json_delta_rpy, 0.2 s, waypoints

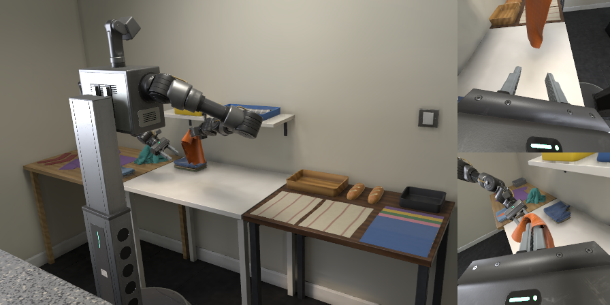R 434 -46 1131, 31 90 -31, 95 -33 0, 2. L 438 137 977, 20 -85 -48, -95 -4 -32, 50. Base. Camera -1066 -1552 1645, 73 62 -29, 63 -77 -6

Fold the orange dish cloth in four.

{"right": {"position": {"x": 2.6, "y": -0.7, "z": 19.5}, "rotation": {"roll": 1.7, "pitch": -0.7, "yaw": 1.5}, "grip": 0.00}, "left": {"position": {"x": -2.9, "y": 2.8, "z": -0.9}, "rotation": {"roll": -5.6, "pitch": 5.6, "yaw": 4.7}}}
